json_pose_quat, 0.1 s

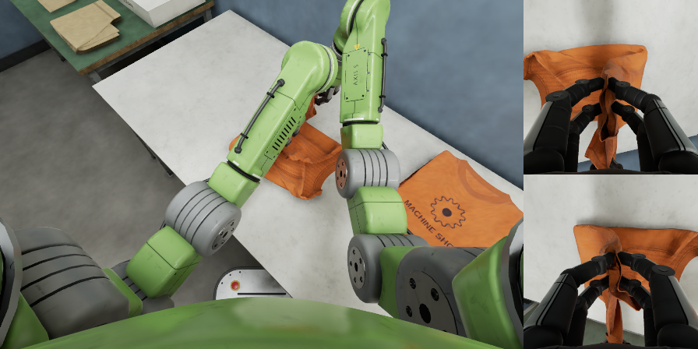R 634 -155 195, 19 19 -96, -62 -74 -26, 0, tips 18 -1 146, 18 15 146, -18 13 146, -18 -3 147. L 490 -35 195, 19 18 -96, 62 74 26, 0, tips 18 1 147, 18 -15 146, -18 -12 146, -18 7 147. Base. Head 0 63. Camera 98 0 724, 45 0 -89, 0 -100 0
{"right": {"position": [0.634, -0.155, 0.195], "rotation": [0.122, -0.930, 0.342, -0.056], "gripper": 0.000, "thumb": [0.018, -0.001, 0.146], "index": [0.018, 0.015, 0.146], "middle": [-0.018, 0.013, 0.146], "ring": [-0.018, -0.003, 0.147]}, "left": {"position": [0.490, -0.035, 0.195], "rotation": [0.057, 0.343, 0.930, 0.121], "gripper": 0.000, "thumb": [0.018, 0.001, 0.147], "index": [0.018, -0.015, 0.146], "middle": [-0.018, -0.012, 0.146], "ring": [-0.018, 0.007, 0.147]}, "base": [0.000, 0.000, 0.000], "head": [-0.001, 1.101]}

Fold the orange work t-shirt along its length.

{"right": {"position": [0.622, -0.167, 0.178], "rotation": [0.138, -0.927, 0.342, -0.063], "thumb": [0.018, 0.031, 0.123], "index": [0.018, -0.030, 0.115], "middle": [-0.018, -0.030, 0.115], "ring": [-0.018, 0.041, 0.109]}, "left": {"position": [0.478, -0.044, 0.177], "rotation": [0.064, 0.342, 0.927, 0.137], "thumb": [0.018, -0.031, 0.123], "index": [0.018, 0.030, 0.115], "middle": [-0.018, 0.033, 0.114], "ring": [-0.018, -0.037, 0.111]}}
